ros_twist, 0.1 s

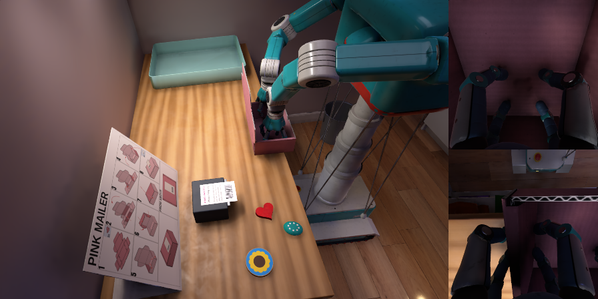R 378 -134 29, 1 -1 -100, 72 70 0, 35, tips 0 -21 121, 27 0 122, 0 27 122, -21 0 121. L 383 25 15, 1 0 -100, -71 -71 -1, 60, tips 0 37 123, 37 0 123, 0 -37 123, -37 0 123. Base. Camera 605 751 795, -2 -66 -75, -99 9 -6

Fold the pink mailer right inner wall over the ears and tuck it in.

right_twist: {linear: {x: 0.000, y: 0.000, z: 0.000}, angular: {x: 0.00, y: 0.00, z: 0.00}}
right_gripper: {position: 0.006}
right_thumb: {thumb_x: 0.000, thumb_y: 0.000, thumb_z: 0.000}
right_index: {index_x: -0.014, index_y: -0.005, index_z: -0.005}
right_middle: {middle_x: 0.000, middle_y: 0.000, middle_z: 0.000}
right_ring: {ring_x: 0.011, ring_y: 0.000, ring_z: -0.006}
left_twist: {linear: {x: 0.000, y: 0.000, z: 0.000}, angular: {x: 0.00, y: 0.00, z: 0.00}}
left_gripper: {position: 0.060}
left_thumb: {thumb_x: 0.000, thumb_y: 0.000, thumb_z: 0.000}
left_index: {index_x: 0.000, index_y: 0.000, index_z: 0.000}
left_middle: {middle_x: 0.000, middle_y: 0.000, middle_z: 0.000}
left_ring: {ring_x: 0.000, ring_y: 0.000, ring_z: 0.000}
cmd_vel: {linear: {x: 0.000, y: 0.000}, angular: {z: 0.00}}
